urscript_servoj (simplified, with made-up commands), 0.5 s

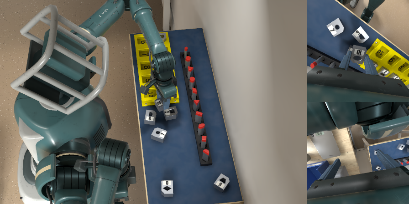R joints 167 76 -107 134 -33 115 -111, 180 -281 304, 0 1 -100, 0 100 1, 110. L joints 100 51 -103 128 -88 81 -84, 350 172 60, 0 -1 -100, -34 94 -1, 38. Torso joints 372. Base. Camera 218 -812 1429, 6 58 -81, 99 -11 -1
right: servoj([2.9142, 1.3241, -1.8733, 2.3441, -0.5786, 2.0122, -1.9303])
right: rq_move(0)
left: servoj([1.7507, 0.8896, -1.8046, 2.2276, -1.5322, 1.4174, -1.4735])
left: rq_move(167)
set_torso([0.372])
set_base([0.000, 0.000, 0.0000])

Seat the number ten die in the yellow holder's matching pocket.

right: servoj([2.9139, 1.3248, -1.8738, 2.3449, -0.5800, 2.0125, -1.9308])
left: servoj([1.7357, 1.2426, -1.8339, 2.3675, -1.6047, 1.4591, -2.0100])
left: rq_move(188)
